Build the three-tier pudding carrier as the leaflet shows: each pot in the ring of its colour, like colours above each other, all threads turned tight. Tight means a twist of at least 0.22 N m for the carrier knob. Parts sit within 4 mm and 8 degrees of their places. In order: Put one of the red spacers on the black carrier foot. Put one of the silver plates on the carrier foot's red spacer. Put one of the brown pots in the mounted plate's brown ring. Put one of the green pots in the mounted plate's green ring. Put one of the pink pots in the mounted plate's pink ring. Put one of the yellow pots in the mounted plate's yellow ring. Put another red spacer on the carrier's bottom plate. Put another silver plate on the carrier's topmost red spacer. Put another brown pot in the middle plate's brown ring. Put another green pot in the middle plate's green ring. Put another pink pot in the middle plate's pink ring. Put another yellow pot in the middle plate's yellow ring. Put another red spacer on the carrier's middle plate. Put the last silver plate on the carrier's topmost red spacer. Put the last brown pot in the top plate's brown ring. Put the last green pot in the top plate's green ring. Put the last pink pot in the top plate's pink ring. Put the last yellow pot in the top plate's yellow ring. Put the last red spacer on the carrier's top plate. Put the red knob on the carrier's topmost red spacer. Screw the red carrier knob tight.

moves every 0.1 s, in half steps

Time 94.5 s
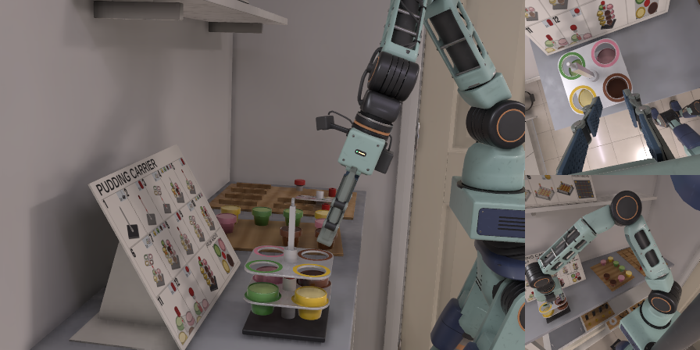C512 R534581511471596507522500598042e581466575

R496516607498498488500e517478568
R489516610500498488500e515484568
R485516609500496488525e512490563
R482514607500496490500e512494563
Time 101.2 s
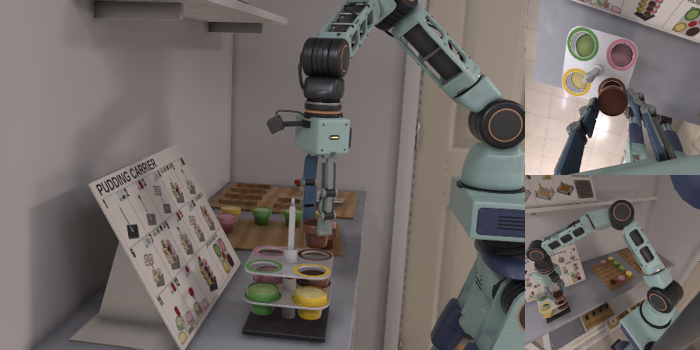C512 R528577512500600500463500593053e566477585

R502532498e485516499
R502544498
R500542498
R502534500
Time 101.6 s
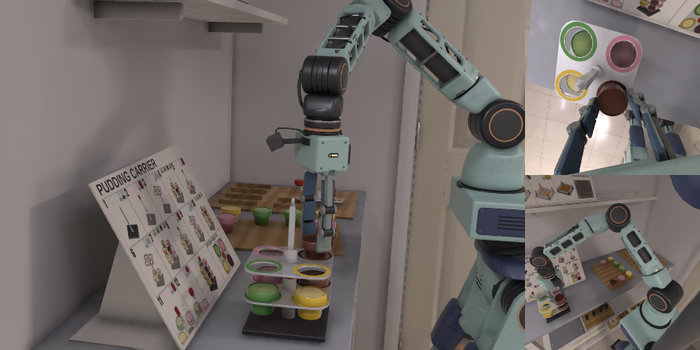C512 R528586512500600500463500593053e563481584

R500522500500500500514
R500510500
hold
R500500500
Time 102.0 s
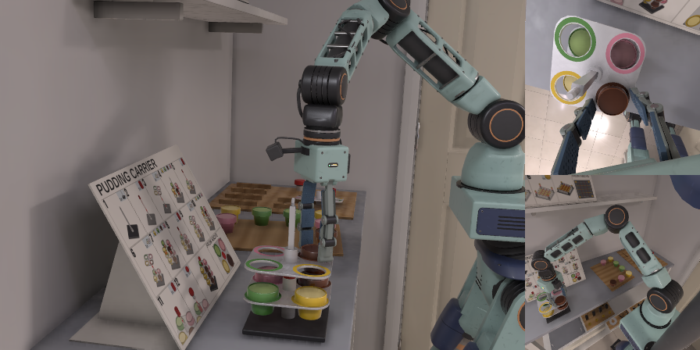C512 R528589512500600500463500593067e562482584

R500498502
R499482506
R497464515
R492456544
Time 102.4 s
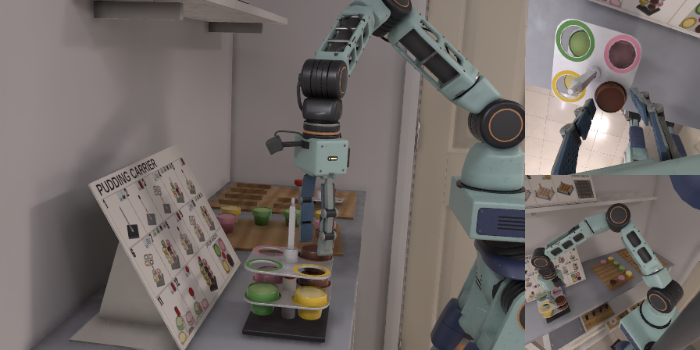C512 R527585513500600500463500593067e564480585

R488460576500502500500e528470558
R482476595e528476568
R480494606500502500500e525482566
R482508605502504500500e523488563
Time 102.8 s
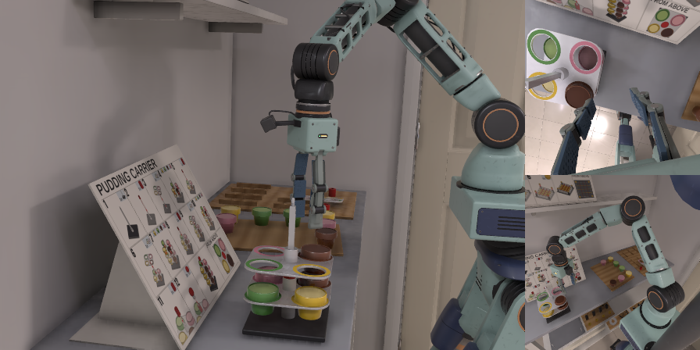C512 R524580533500600500464500593067e570474599

R482514603
R482518603
R480518606502502498500
R482518603500504500500e517504554
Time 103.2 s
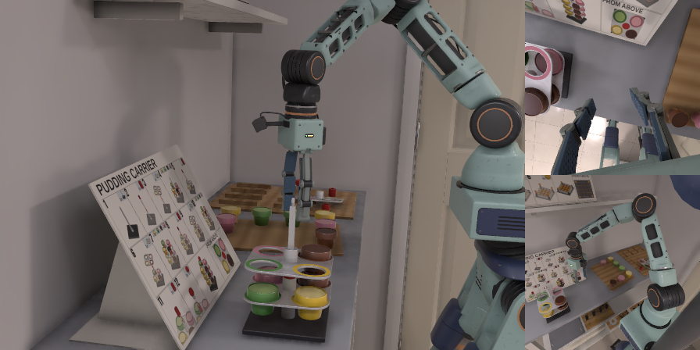C512 R520583556500600500466500594067e575473612

R482518603
R482518605502502500500
R480518606502502500500
R480518606502504500500e514514550
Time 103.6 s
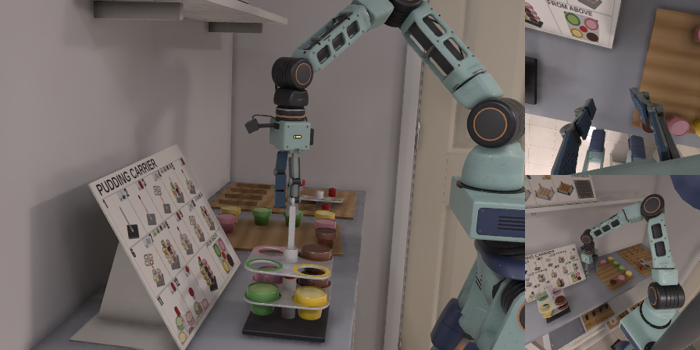C512 R516587579500600500468500595067e579474623

R482518603
R482518605
R482518603500502500500
R482516603500504500500
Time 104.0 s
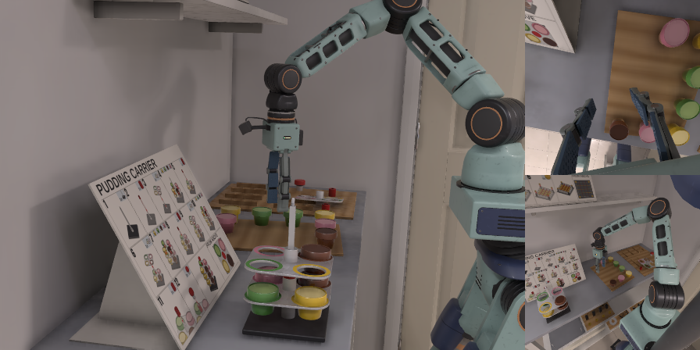C512 R512591602500600500469500595067e582478633

R482518605e508526543
R482518603502502500500e508530541
R482518603502504502500e506532540
R482518603
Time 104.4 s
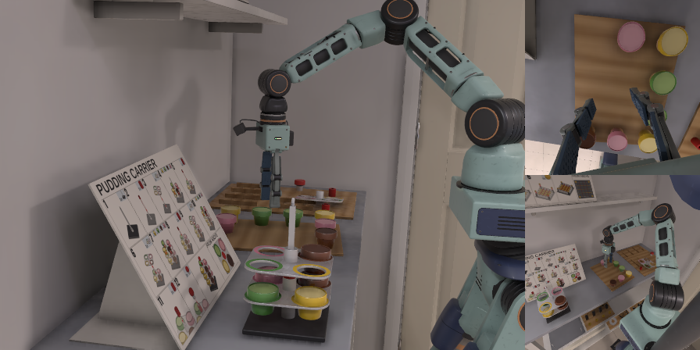C512 R508595625500600500472500596067e584485643

R482518603
R482516595502502500500
R486514582
R489510559500502500500
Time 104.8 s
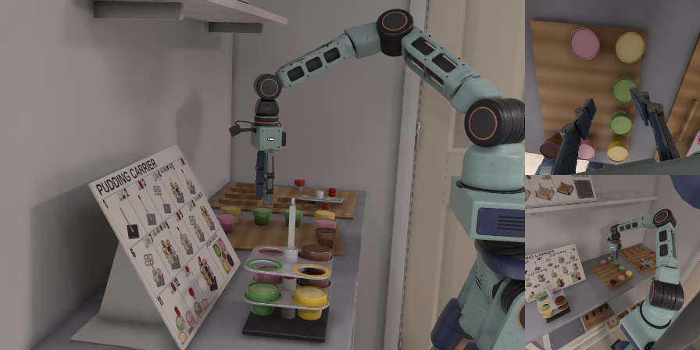C512 R504599645501600500473500596067e584492649

R494506540500502502500e503518516
R498504519
hold
hold
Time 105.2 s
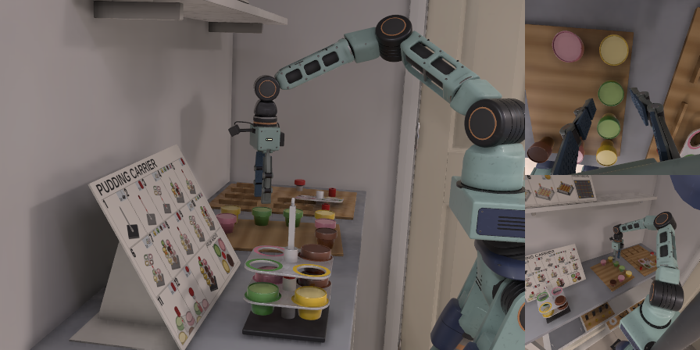C512 R503599651500600500473500596067e584494651

hold
hold
hold
R500500498
hold
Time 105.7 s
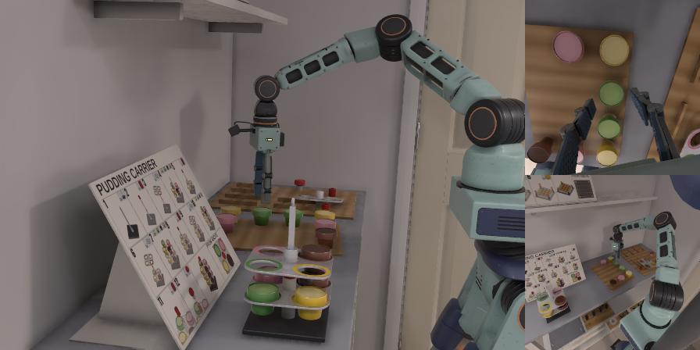C512 R503599650500600500473500596067e584494651

hold
hold
R500510498
R500522498
R500534498
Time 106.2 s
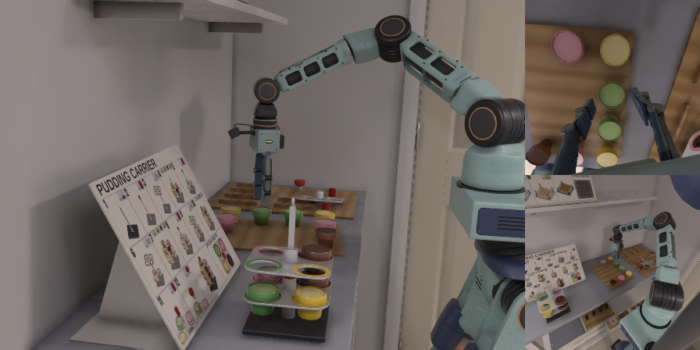C512 R503602650500600500473500596067e583495651

R500536498
R500528498
R500520498
R500510500
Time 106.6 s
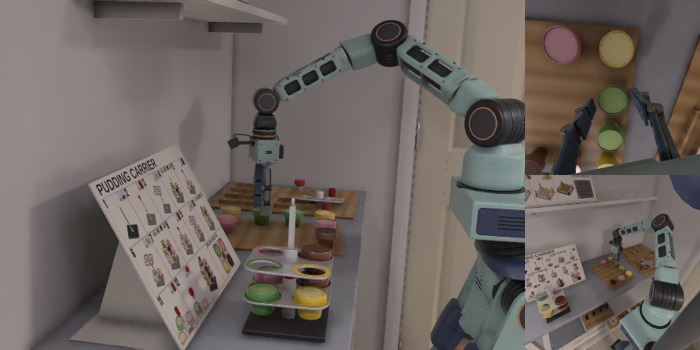C512 R503608650500600500473500596067e582498652

hold
hold
R500500500500500500479
hold
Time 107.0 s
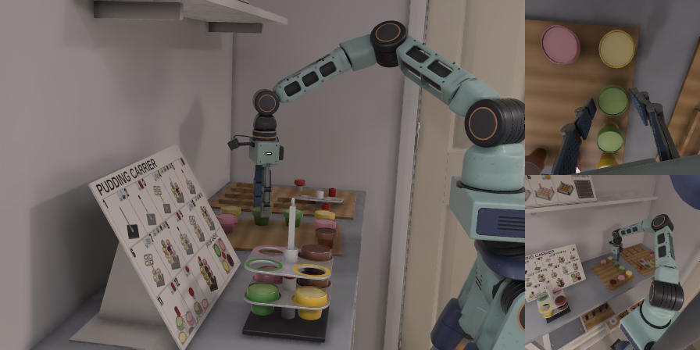C512 R503609650500600500473500596062e581498652

hold
hold
hold
hold
R501492496
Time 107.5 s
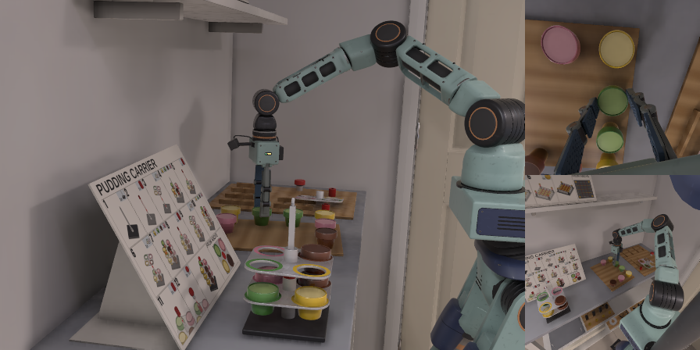C512 R503608650500600500473500596053e581498652

R499476486500500500490
R497462464
R495456434e497470476
R494460409500498500500e492470469
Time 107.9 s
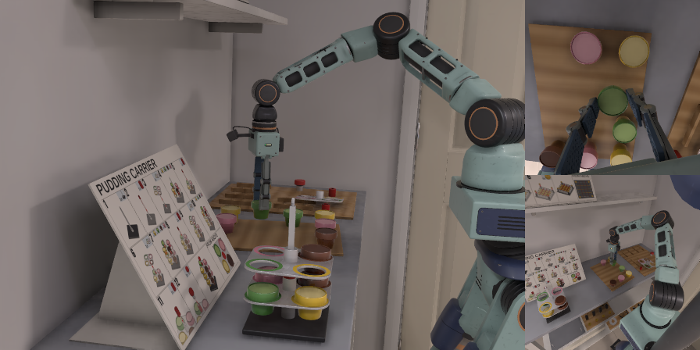C512 R502600639499600500473500596053e582493648

R495468401500496498500e484472462
R495474399e480476461
R494476397500498500500e480480461
R494478397500498500500e480484461
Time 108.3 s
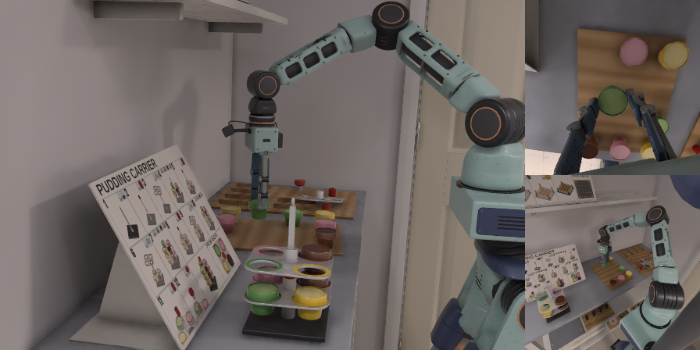C512 R501595617500600501471499596053e578487640

R496480395
R494480395498498500500
R494480397498498500500
R494480397498498500500e475496456
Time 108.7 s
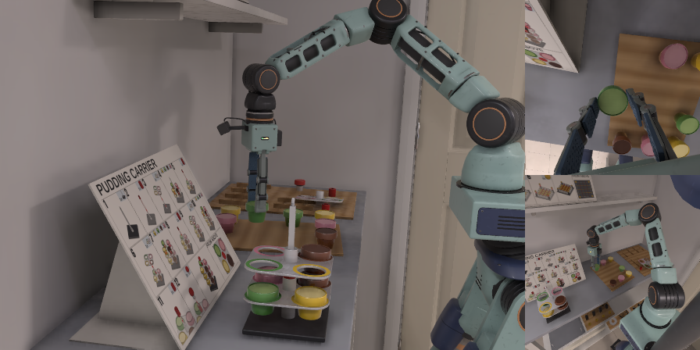C512 R500590594500600500470500595053e573484629

R494482397500498500500e473500456
R496482397500498500500
R494480395498496500500
R494480397
